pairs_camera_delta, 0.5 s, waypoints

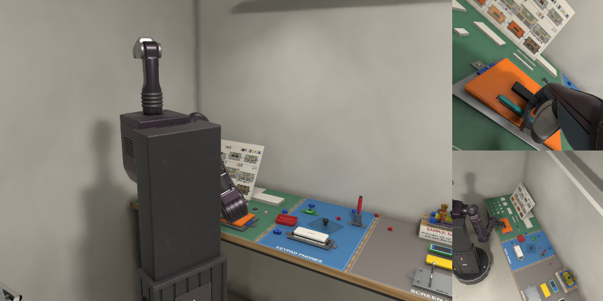R -11 304 1644, -1 96 28, 62 -21 76, 0, tips 14 34 90, 16 44 91, 5 36 62, -8 34 55, -18 33 50. Base. Camera 754, 1 -96 -27

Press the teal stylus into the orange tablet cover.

position x=+0 y=+6 z=+1 rotation rx=-0.5 ry=+0.1 rz=-0.3 grip=+1 thumb thumb_x=+1 thumb_y=+7 thumb_z=-4 index index_x=+1 index_y=-8 index_z=-4 middle middle_x=+0 middle_y=+0 middle_z=-5 ring ring_x=+0 ring_y=+0 ring_z=-3 little little_x=+1 little_y=+1 little_z=-3 | base forward=+0 left=+0 turn_left=+0.0
